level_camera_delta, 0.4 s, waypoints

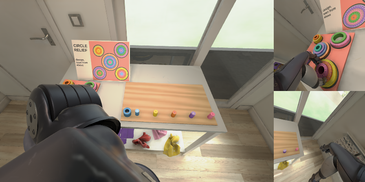R 405 263 143, 0 100 0, 76 0 66, 96, tips 15 -12 123, 21 106 124, 4 106 125, -13 107 122, -28 104 102. L -377 649 403, 1 100 2, 74 0 -68, 46, tips 15 -15 124, 24 -77 125, 6 -75 126, -10 -43 56, -22 -42 51. Base. Head 49 52. Camera 713, 0 79 62, 100 0 0

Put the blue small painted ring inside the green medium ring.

R500500500 L500500500500500500516t500508500i500491500m500490500r500502504l500501503 B500500500
